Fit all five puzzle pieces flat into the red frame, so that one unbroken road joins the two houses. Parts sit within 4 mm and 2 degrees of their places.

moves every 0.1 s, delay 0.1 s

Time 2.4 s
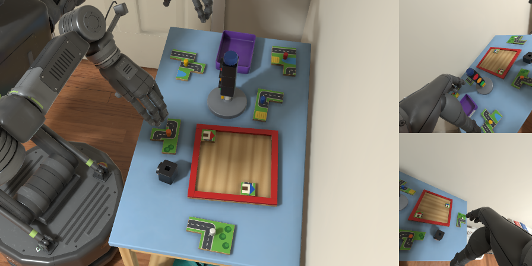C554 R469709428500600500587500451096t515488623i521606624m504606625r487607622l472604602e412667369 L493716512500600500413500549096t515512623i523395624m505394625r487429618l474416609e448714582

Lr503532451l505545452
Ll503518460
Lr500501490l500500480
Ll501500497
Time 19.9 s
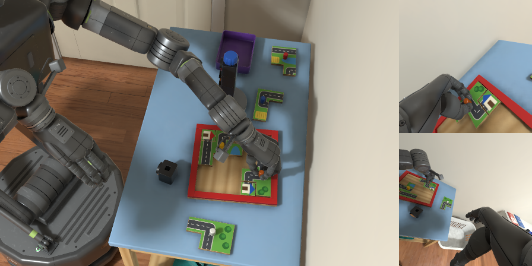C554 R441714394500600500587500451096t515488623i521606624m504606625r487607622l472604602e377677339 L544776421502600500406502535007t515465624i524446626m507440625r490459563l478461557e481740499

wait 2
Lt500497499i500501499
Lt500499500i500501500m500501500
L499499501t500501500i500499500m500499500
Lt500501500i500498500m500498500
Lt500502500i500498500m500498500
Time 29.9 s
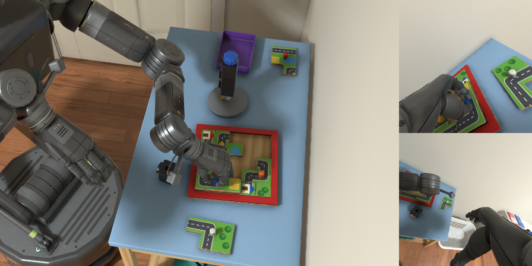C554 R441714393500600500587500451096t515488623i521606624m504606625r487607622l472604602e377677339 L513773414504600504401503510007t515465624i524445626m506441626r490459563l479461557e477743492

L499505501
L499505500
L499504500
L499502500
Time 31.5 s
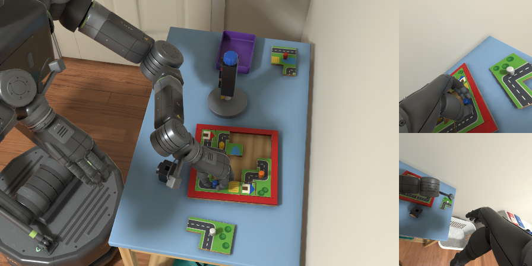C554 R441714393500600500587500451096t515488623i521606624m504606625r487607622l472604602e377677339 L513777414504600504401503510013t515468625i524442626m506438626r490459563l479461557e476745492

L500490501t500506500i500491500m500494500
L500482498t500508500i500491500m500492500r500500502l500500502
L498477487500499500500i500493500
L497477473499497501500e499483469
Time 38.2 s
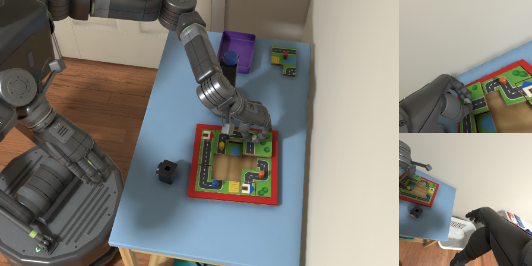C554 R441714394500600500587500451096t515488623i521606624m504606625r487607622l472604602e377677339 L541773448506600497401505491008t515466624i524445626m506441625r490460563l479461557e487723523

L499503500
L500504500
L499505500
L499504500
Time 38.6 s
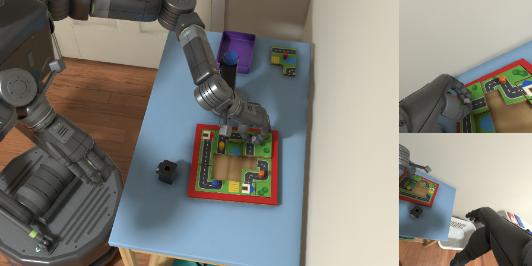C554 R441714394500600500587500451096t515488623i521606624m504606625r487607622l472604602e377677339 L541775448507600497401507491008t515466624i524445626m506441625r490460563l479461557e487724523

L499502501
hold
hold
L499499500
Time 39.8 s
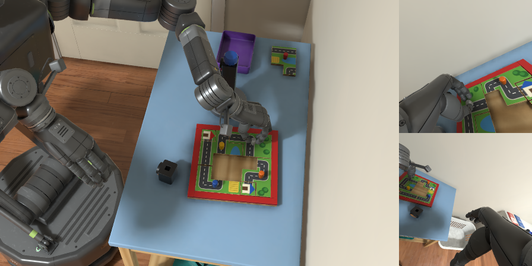C554 R441714394500600500587500451096t515488623i521606624m504606625r487607622l472604602e377677339 L541771448507600496401507491012t515468624i524442626m506439625r490460563l479461557e487721524

L530468517501506501500t500508500i500489500m500492500r500500502l500500502
L540480523501509501500t500505500
L541492532501510501500r500500502l500500502
L537496539501510500500t500501500r500500502
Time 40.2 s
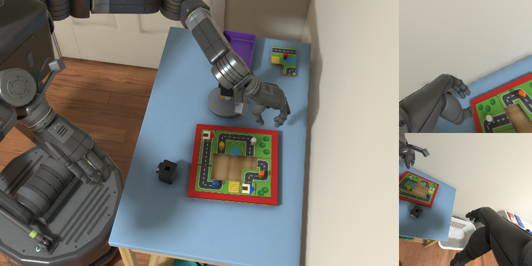C554 R441714394500600500587500451096t515488623i521606624m504606625r487607622l472604602e377677339 L555760456506600497400506501029t515475624i524432626m506431625r490460564l478461558e488716528

L528499545501510500500e494495524
L521498550501511501500e492494529
L514498553501510501500e490496531
L510499554501510501500e488498531
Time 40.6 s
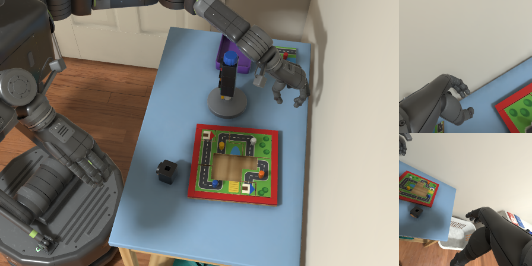C554 R441714394500600500587500451096t515488623i521606624m504606625r487607622l472604602e377677339 L567760476504600498401504516030t515476624i524431626m506431625r490460566l478461559e485714539

L507499554501510500500e487497530
L504498554500510500500
L502498554500510501500
L502499555501510501500
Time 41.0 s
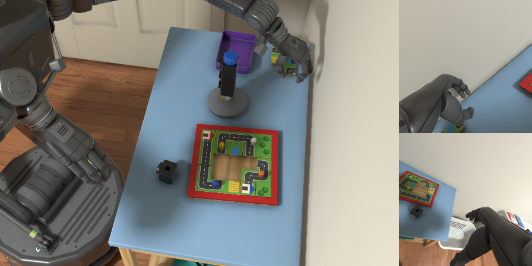C554 R441714394500600500587500451096t515488623i521606624m504606625r487607622l472604602e377677339 L569760496503600499404503529030t515476624i524431626m506431625r490460566l478461559e480713549

L502499554501509501500
L502501552501509501500
L502508548501509501500
L502516541501508501500
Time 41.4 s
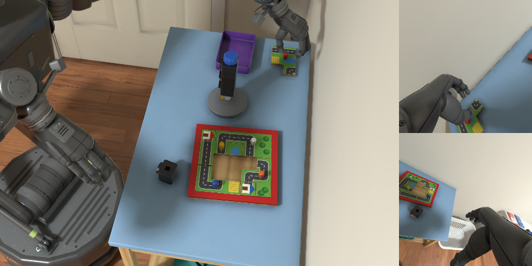C554 R441714394500600500587500451096t515488623i521606624m504606625r487607622l472604602e377677339 L571760522501600499410501543030t515476624i524431626m506431625r490460566l478461559e475713557

L501523528501505500500
L499524514
L499518504501501500500
L499511501
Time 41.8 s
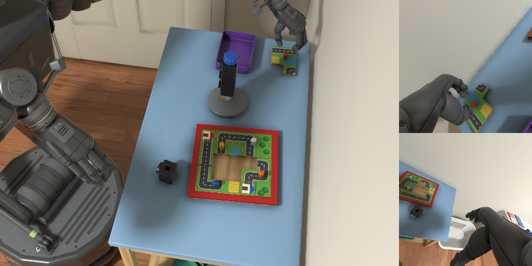C554 R441714394500600500587500451096t515488623i521606624m504606625r487607622l472604602e377677339 L572770532500600500412500548030t515476624i524431626m506431625r490460566l478461559e475717556

L499505499
hold
hold
hold
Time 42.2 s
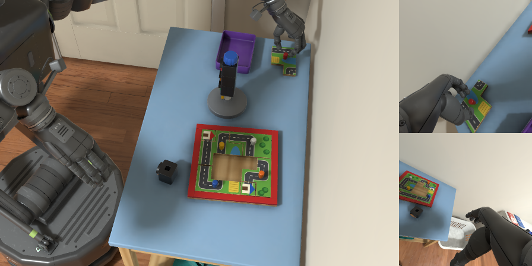C554 R441714394500600500587500451096t515488623i521606624m504606625r487607622l472604602e377677339 L572773532500600500413500549030t515476624i524431626m506431625r490460566l478461559e475717556

hold
L498501499t500498500i500503500m500503500
L498505499m500501500
L498508499499500499500t500497500m500501500r500500498l501500499
L499509499t500497500i500505500m500504500r499500500l501500500
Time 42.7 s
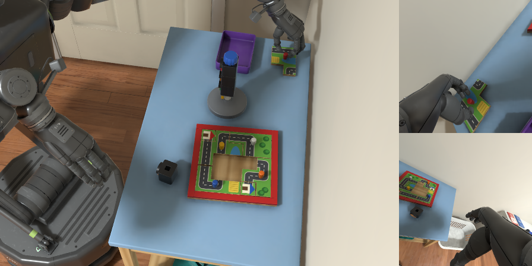C554 R441714394500600500587500451096t515488623i521606624m504606625r487607622l472604602e377677339 L572775532500600500413500549026t515474624i524434626m506432625r490460566l478461559e475718556

L499506500t500496500i500506500m500505500
L499504499i500506500m500505500r500500501l500500501
Lt500496500i500506500m500505500
Lt500497500i500506500m500505500
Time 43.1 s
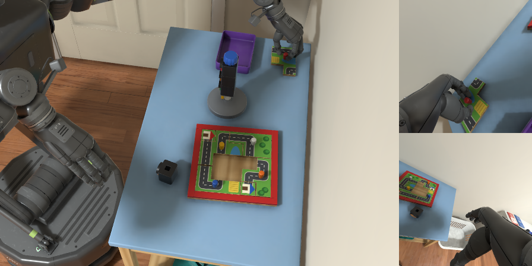C554 R441714394500600500587500451096t515488623i521606624m504606625r487607622l472604602e377677339 L572778532500600499413501549016t515470624i524440626m506438625r490460566l479461560e475720555

Lt500497500i500506500m500505500
Lt500497501i499507500m500505500
Lt500496500i499506499m500505500
Lt500499500i499503499m500501500
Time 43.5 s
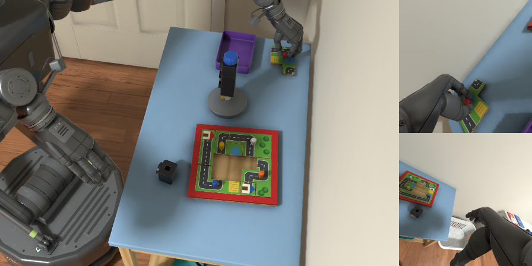C554 R441714394500600500587500451096t515488623i521606624m504606625r487607622l472604602e377677339 L572778532500600499413501549009t515468625i524446627m506442626r490460566l479461560e475720555

Lt500497499m500501499r500500499l500500499
Lr500500497l500500498
L498497500l500500497
L498489500t500497499e501493502
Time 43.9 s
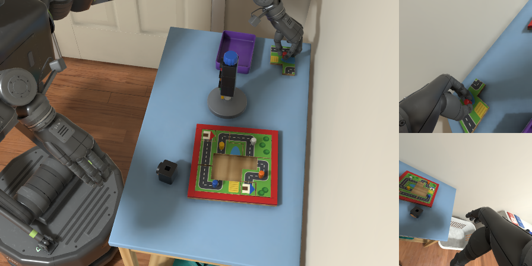C554 R441714394500600500587500451096t515488623i521606624m504606625r487607622l472604602e377677339 L572778532500600499413501549008t515467625i524447626m506443626r490460564l478461558e475719555

L499479498500499500500
L498467487500495500500
L496464474500491500500
L496471460500485500500
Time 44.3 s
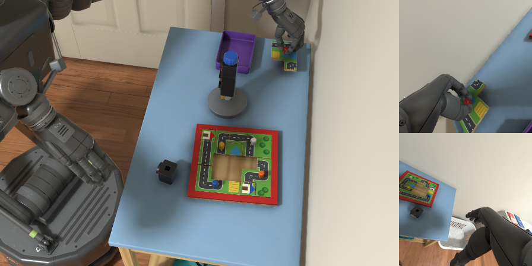C554 R441714394500600500587500451096t515488623i521606624m504606625r487607622l472604602e376677339 L571766526501600499410501543008t515467624i524447626m506442626r490460563l478461557e475714558

L495485450501481501500
L495494444500479500500
L495496444500477500500
L493498444500477500500e518499469
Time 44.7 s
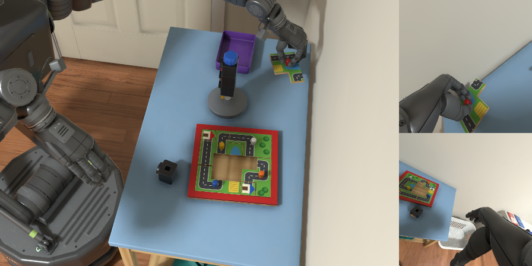C554 R441714394500600500587500451096t515488623i521606624m504606625r487607622l472604602e377677339 L569763504500600500401500514008t515467624i524447626m506442626r490460563l478461557e479714551

L491498444500477500500e518500464
L487498444500477500500
L483498445500476500500
L479498447500476499500
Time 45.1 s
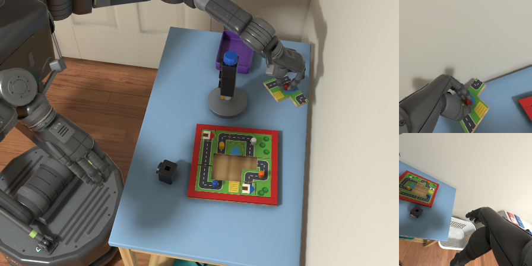C554 R441714394500600500587500451096t515488623i521606624m504606625r487607622l472604602e377677339 L564763481500600500402500480008t515467624i524447626m506442626r490460563l478461557e486714535

L476499449500477500500
L472499451500477500500e508501451
L468498453500476500500e505500450
L465498456500477500500e502502451
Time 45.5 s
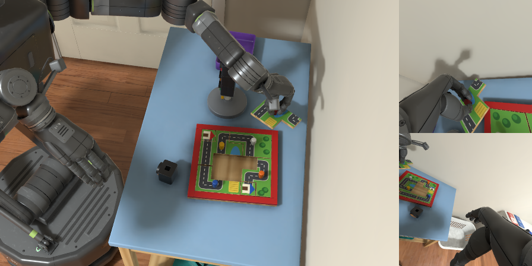C554 R441714394500600500587500451096t515488623i521606624m504606625r487607622l472604602e377677339 L555763462500600500412500452008t515467624i524447626m506442626r490460563l478461557e489715520

L462499457500478500500e498504451
L461499459500478500500e496503450
L461499461500478500500
L461503462500479501500
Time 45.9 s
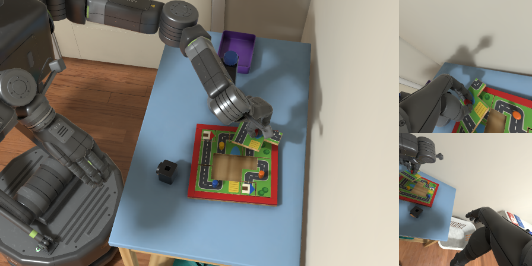C554 R441715394500600500587500451096t515488623i521606624m504606625r487607622l472604602e377677339 L537763442501600500436501424008t515467624i524447626m506442626r490460563l478461557e488717495

L465508465500481501500e488497455
L475514475500486500500e491491467
L484517485500491500500e493493478
L492517495e496499488
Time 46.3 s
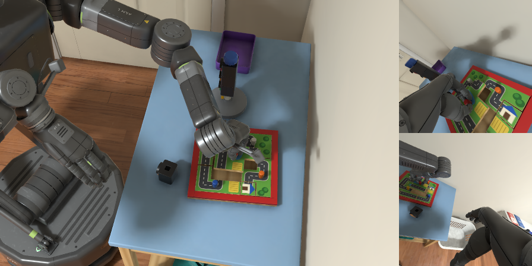C554 R441714393500600500587500451096t515488623i521606624m504606625r487607622l472604602e377677339 L526768431501600501452501412008t515467624i524447626m506442626r490460563l478461557e484716482

L498512499e498500495
L500505501500500500500
hold
hold
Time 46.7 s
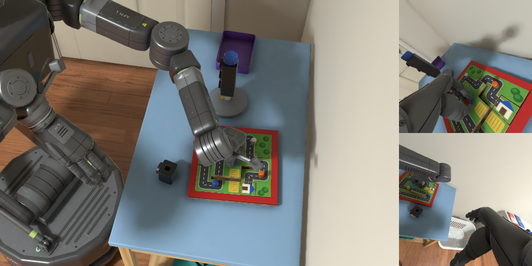C554 R441714393500600500587500451096t515488623i521606624m504606625r487607622l472604602e377677339 L525772430500600501454501411008t515467624i524447626m506442626r490460563l478461557e483716479

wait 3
L500500502
hold
L499499502
hold
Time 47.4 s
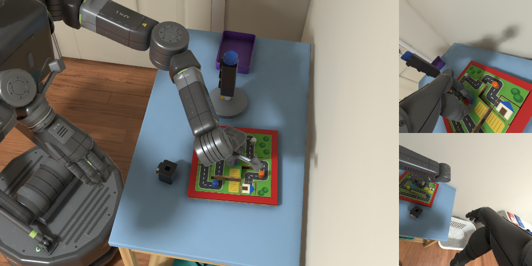C554 R441714393500600500587500451096t515488623i521606624m504606625r487607622l472604602e377677339 L525772430500600501454501411008t515467624i524447626m506442626r490460563l478461557e483716479

hold
hold
L500499500
L501500499500499501500
hold
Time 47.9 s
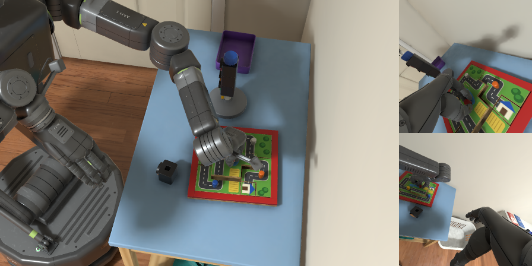C554 R441714393500600500587500451096t515488623i521606624m504606625r487607622l472604602e377677339 L525772430500600501454501411008t515467624i524447626m506442626r490460563l478461557e483716479

L500501500
L499503501501500500500
L499505501
L499506501500500500500
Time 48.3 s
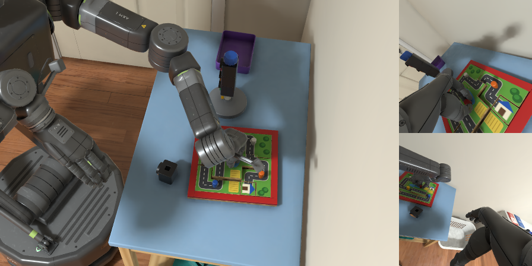C554 R441714393500600500587500451096t515488623i521606624m504606625r487607622l472604602e377677339 L525773430499600502455501411008t515467624i524447626m506442626r490460563l478461557e482716478

L500505501
L500503501
L500502501
hold
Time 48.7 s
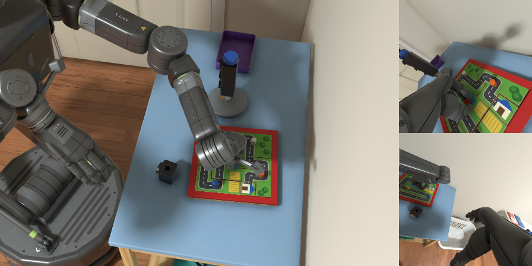C554 R441714393500600500587500451096t515488623i521606624m504606625r487607622l472604602e377677339 L525776430499600502455501411008t515467624i524447626m506442626r490460563l478461557e482718477

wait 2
Lt501498500i500501500
Lt500501500i500500501m500501500
Li500499500m500499500
Lt500502500i500498500m500498500
